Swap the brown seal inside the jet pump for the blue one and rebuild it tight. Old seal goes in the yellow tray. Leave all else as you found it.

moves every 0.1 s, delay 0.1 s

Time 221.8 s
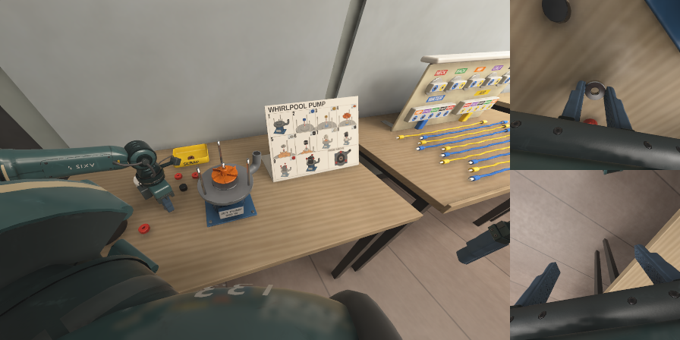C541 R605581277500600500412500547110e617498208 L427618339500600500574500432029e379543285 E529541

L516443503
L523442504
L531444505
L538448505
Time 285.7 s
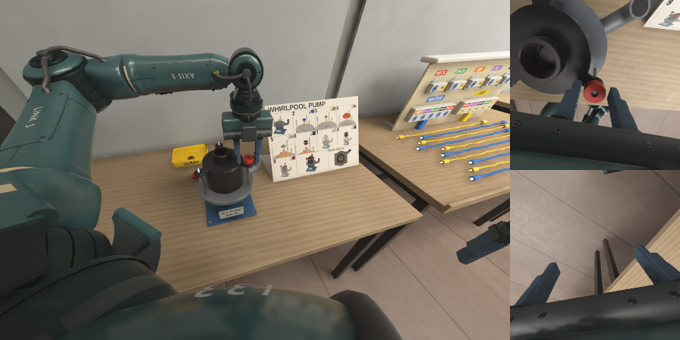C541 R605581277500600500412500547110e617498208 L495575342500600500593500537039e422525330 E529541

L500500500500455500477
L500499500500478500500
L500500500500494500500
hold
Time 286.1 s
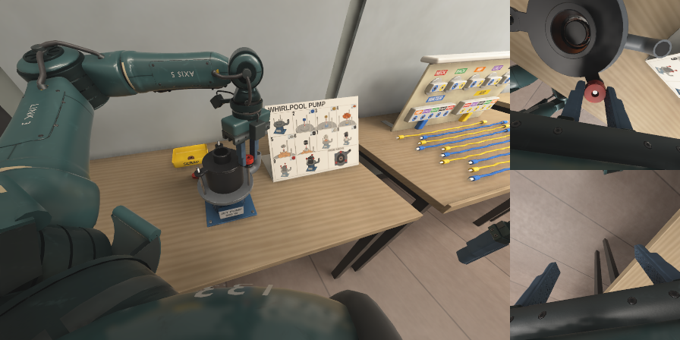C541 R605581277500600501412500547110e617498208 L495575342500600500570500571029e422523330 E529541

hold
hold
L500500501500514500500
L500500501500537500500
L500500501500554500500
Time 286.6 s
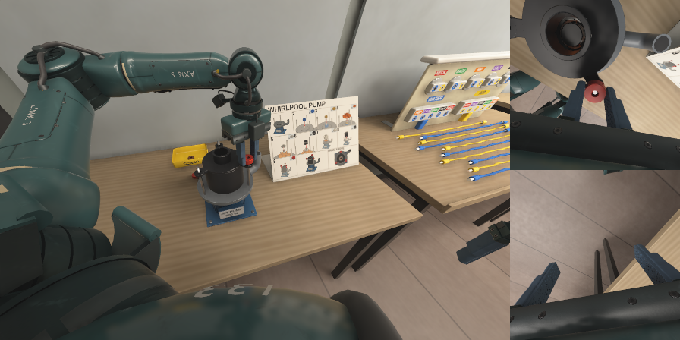C541 R605581277500600501412500547110e617498208 L495575342500600500581500559029e422523330 E529541

L500500501500559500500e500503501
L501500501500560500500
L501500501500559500500
L501500500500559500500
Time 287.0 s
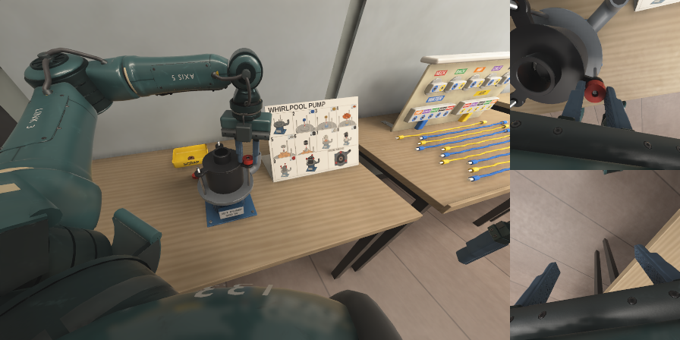C541 R605581277500600501412500547110e617498208 L495575342500600500597500477029e422526330 E529541

L501500500500560500500e501503501
L501500500500560501500
L501500500500559501500
L501500500500560500500
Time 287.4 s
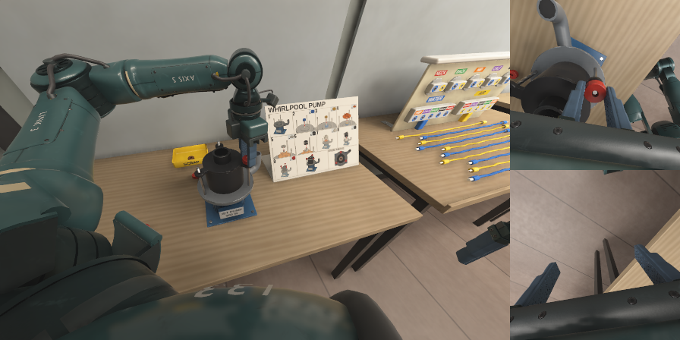C541 R605581277500600500412500547110e617498208 L495575342500600500532500405029e422528331 E529541

L501500500500560500500e502503501
L501500500500559500500
L501500500499559500500
L501500500499559500500e501502501
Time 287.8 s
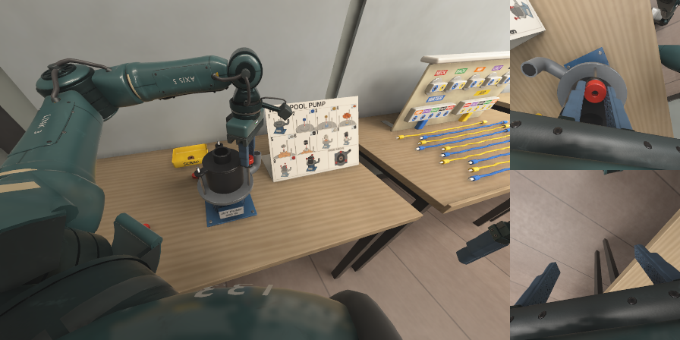C541 R605581277500600500412500547110e617498208 L495575342500600500446500416029e422530331 E529541

L501500500500559500500
L501500500500560501500
L501500499499559501500
L501500499500559501500e501503501
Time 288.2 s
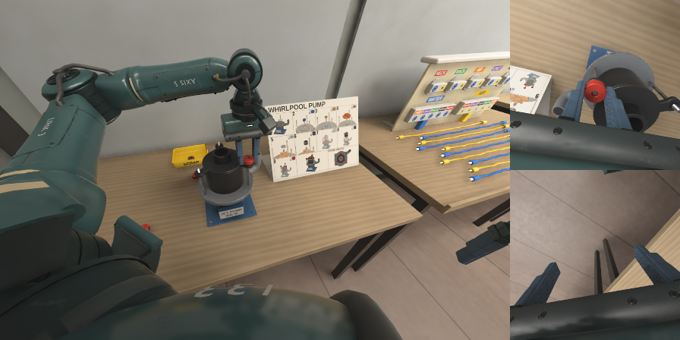C541 R605581277500600500412500547110e617498208 L495576342500600500401500489029e422532332 E529541

L501500499500560501500
L501500499499560501500
L501500499500559501500e502501501
L501500500500546501500
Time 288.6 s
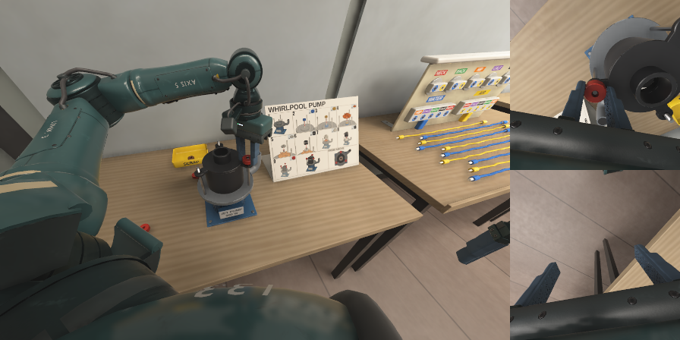C541 R605581277500600500412500547110e617498208 L495575342500600500430500571029e422533332 E529541

L500500500500522501500
hold
hold
L501500500500500500510
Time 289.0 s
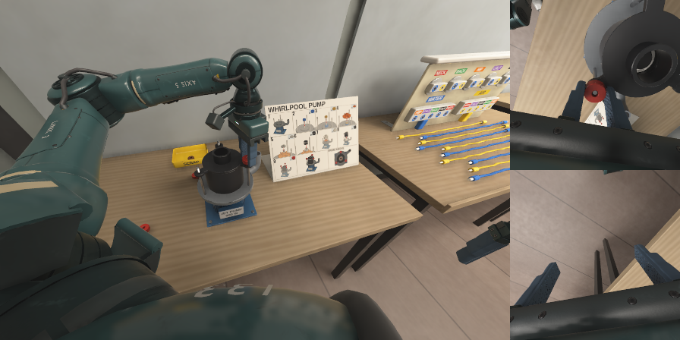C541 R605581277500600501412500547110e617498208 L495575342500600500445500584029e422533332 E529541

hold
L500500500
hold
L499500500500495500500
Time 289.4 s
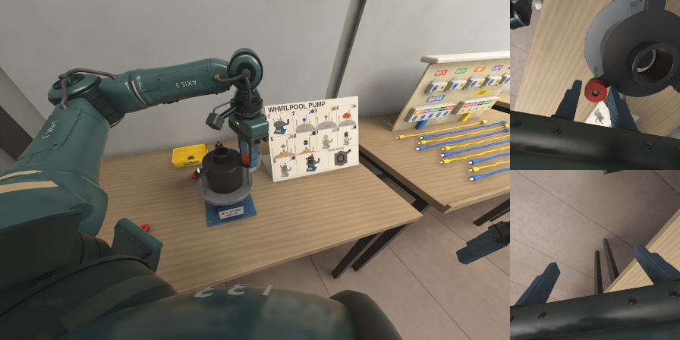C541 R605581277500600500412500547110e617498208 L495575342500600500445500584039e422533332 E529541

L500500500500475500500
L500500500500453500500
L500500500501443500500e500494499
L500500500500441500500
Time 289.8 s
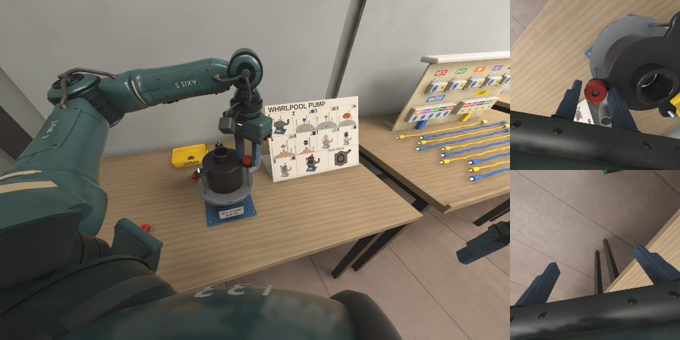C541 R605581277500600500412500547110e617498208 L495576342500600500408500538039e422532332 E529541

L500500499500442500500
L500500500500441500500
L500500500500441500500e500495499
L500500500500441500500
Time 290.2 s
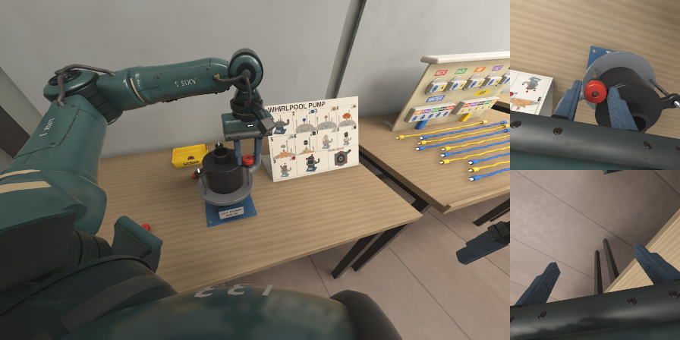C541 R605581277500600500412500547110e617498208 L495576342500600500412500453039e422531332 E529541

L500500500501441500500
L500500500501441500500e500496499
L500500500500441500500
L500500500500441499500
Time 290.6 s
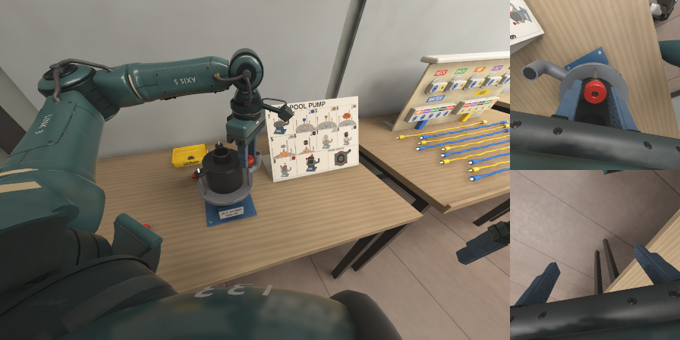C541 R605581277500600500412500547110e617498208 L495576342500600500482500402039e422529331 E529541

L500500500501441499500e499494498
L500500500500441500500
L500500500500440500500
L500500500500441500500
